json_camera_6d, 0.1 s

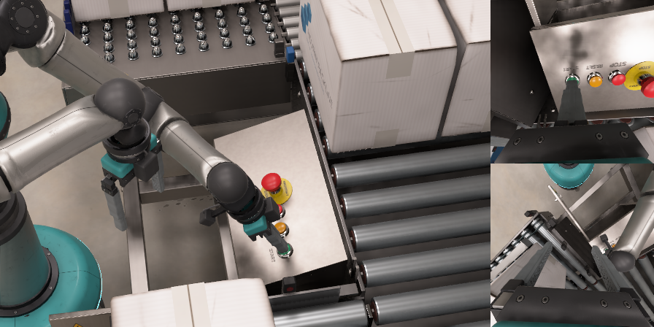R -165 63 1246, 1 63 78, 58 -64 50, 80. L 70 157 1518, 44 54 72, -11 -76 64, 0. Camera 1944, -1 -63 -78
{"right": {"position": [-0.165, 0.063, 1.246], "rotation": [-0.812, -0.447, 0.375, 0.583, -0.638, 0.503], "gripper": 0.080}, "left": {"position": [0.070, 0.157, 1.518], "rotation": [-0.893, 0.356, 0.273, -0.108, -0.761, 0.640], "gripper": 0.000}}

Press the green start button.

{"right": {"position": [-0.165, 0.063, 1.246], "rotation": [-0.812, -0.448, 0.374, 0.583, -0.638, 0.504], "gripper": 0.080}, "left": {"position": [0.067, 0.153, 1.512], "rotation": [-0.895, 0.354, 0.272, -0.107, -0.761, 0.640], "gripper": 0.000}}
